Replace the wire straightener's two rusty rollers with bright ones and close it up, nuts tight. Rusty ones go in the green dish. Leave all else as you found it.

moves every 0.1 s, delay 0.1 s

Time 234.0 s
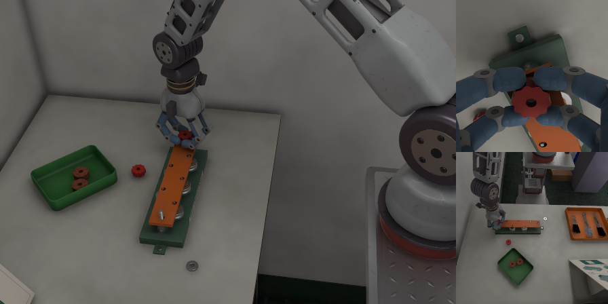C542 R472726514500600500589500454005t518488629i518509629m482510629r482490630e514586480

Rt500501500i500496498m500496498r500505497
hold
R499499499500499500500i500498499m500498499r500503498
R499499499500498500500t500500499i500499500m500499500r500501500
R500500500500498500500i500500499m500500499r500500499
R500500500500498500500t500499500m500500499r500500499
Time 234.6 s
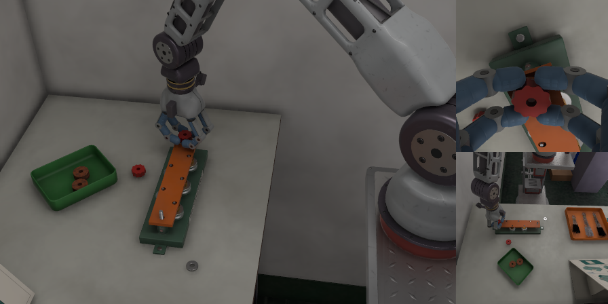C542 R472726514500600500589500455007t519488629i518510630m482511630r482489630e514585480

R500500500500498500500t500499500i500501499m500501499r500500499
R499499499500497500500t500498500i500501500m500502500r500499500
R499499499500485500500t500494500i500505500m500506500r500495500
R500500500500462500500t500493501i500508501m500508501r500493500
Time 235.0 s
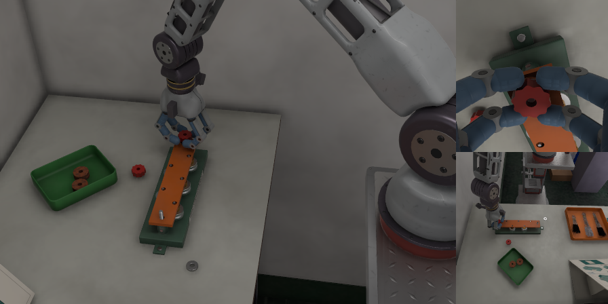C542 R472726514500600500592500460010t519486629i518512629m482512629r482487630e513585480

R500500500500445500500i500508501
R500500500500438500500t500499501m500503501
R500500500500438501500i500501501r500499501
R500500500500438501500t500502500i500499500
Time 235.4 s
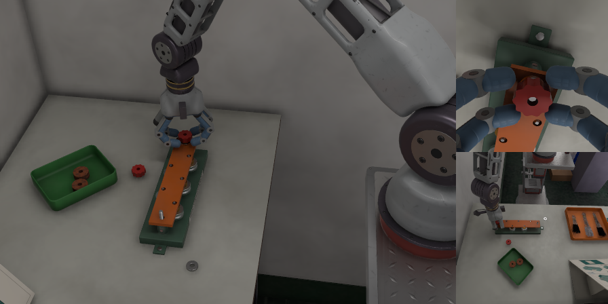C542 R472726514500600500594500535024t519480630i518520630m482519630r482481630e513586480

R501500500500438501500t500501500
R500500500500437500500
R500500500500437500500
R500500500500438500500
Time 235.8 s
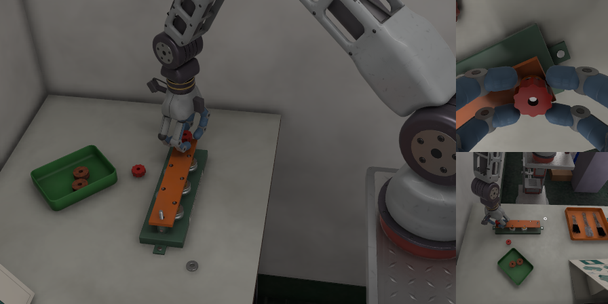C542 R472726514500600500532500595022t519481630i518519630m482519630r482481631e513585480

R500500500500438501500
R500500500499438501500
R500500500500438500500
R500500500500437500500
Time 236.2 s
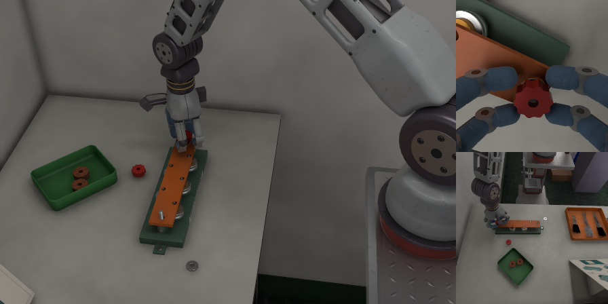C542 R472726514500600500447500585022t519481630i518519630m482519630r482481631e513585480

R500500500500437500500
R500500500500438500500
R500500500500438501500
R500500500499438501500
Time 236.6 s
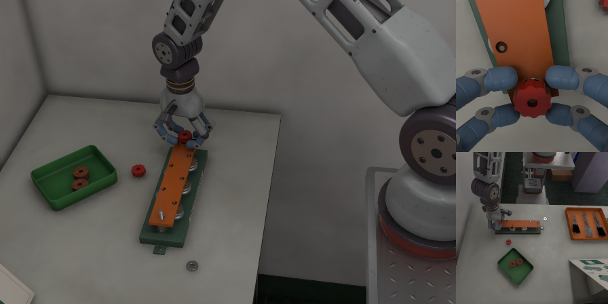C542 R472726514500600500401500512022t519481630i518519630m482519630r482481631e513585480

R500500500500437500500
R500500500500437500500
R500500500500438500500
R500500501500438500500
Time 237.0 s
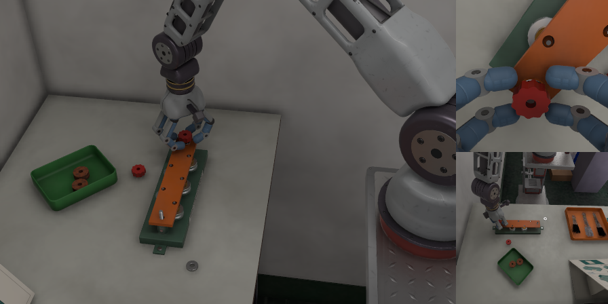C542 R472726514500600500429500430022t519481630i518519630m482519630r482481631e513585480

R500500500500437501500
R500500500500437501500
R500500500500438500500
R500500499500438500500
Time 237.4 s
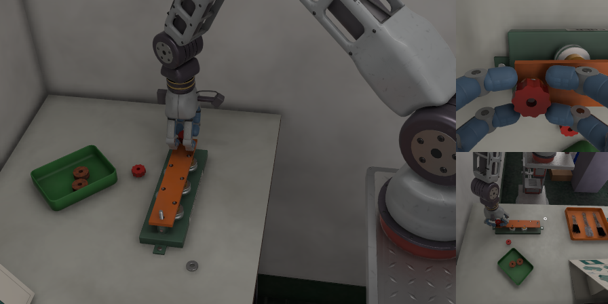C542 R472726514500600500510500400022t519481630i518519630m482519630r482481631e513585480

R500500500500451500500
R500500500500475500500
R500500500500493500500
hold
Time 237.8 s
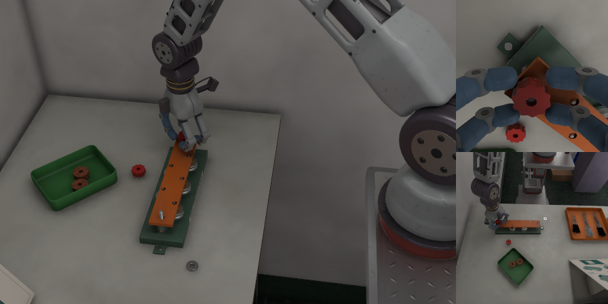C542 R472726514500600500561500421022t519481630i518519630m482519630r482481631e513586480

hold
R500500500500501500500t500503500i500497500m500497500r500504500
R500500500500502501500t500504500i500495500m500495500r500505500
R500500500500502501500t500504500r500505499
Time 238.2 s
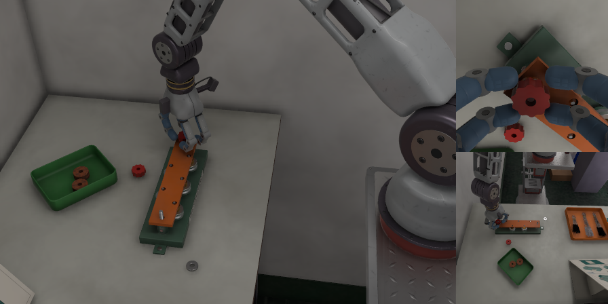C542 R472726514500600500560500420017t519484630i518517630m482517630r482484631e514585480

R500500500500502500500t500503500i500495500m500495500r500505499
R500500500500503500500t500503500i500495500m500495500r500505500
R500500500500507500500t500498500i500495500m500495500r500501500
R500500500500525500500i500501500m500495500r500499500
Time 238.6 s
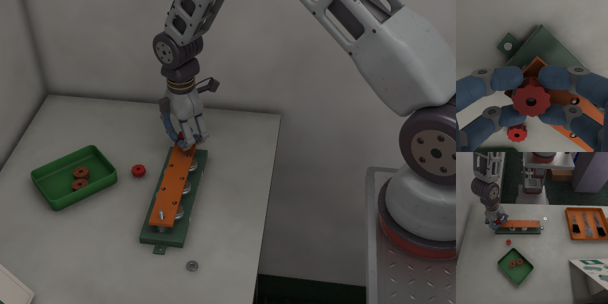C542 R472726514499600500557500418011t519486631i518513631m482512631r482487631e514585480

R500501500500545499500t500501499i500498498m500498498r500503498
R500500500500557499500t500505498i500494496m500495496r500507496
R500500500500560500500t500508496i500490494m500491494r500511494
R500500500500560500500i500490495
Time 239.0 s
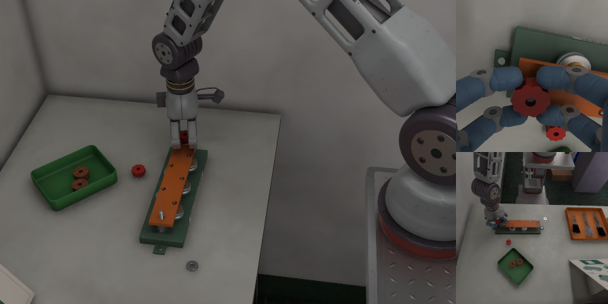C542 R472726514500600500486500401008t519487630i518510629m482509629r482489630e513585480

R501500500500560500500t500506497m500492496r500510495
R501499500500560499500i500491495
R501499500500560499500
R501499499500560500500
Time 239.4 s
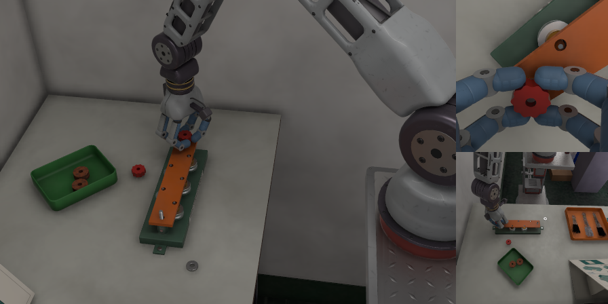C542 R472726515500600500416501446006t519488629i518510629m482508629r482491629e513586480

R501499499500560500500
R501499499500560500500
R501499499500558500500
R501499498500548500500
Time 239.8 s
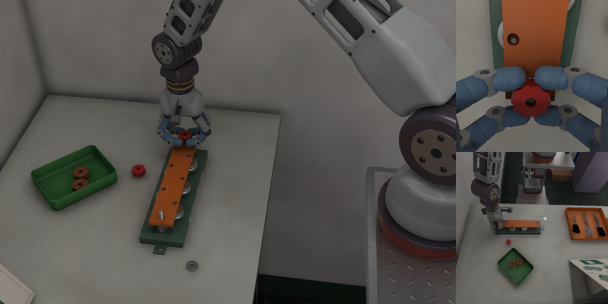C542 R472726515500600500404500527006t519488629i518510629m482508629r482491629e513586480

R501499498500538500500
R500499498500532500500
R500499498500530499500
R500499498500530499500
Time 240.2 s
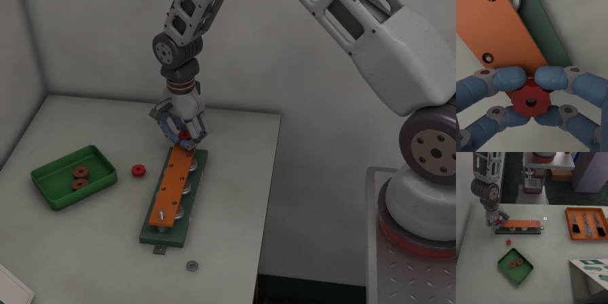C542 R472726515500600500428500569006t519488629i518510629m482509629r482491629e513586480

R500499498500530500500
R500499498500530500500
R500499498500530500500
R500499498500530500500
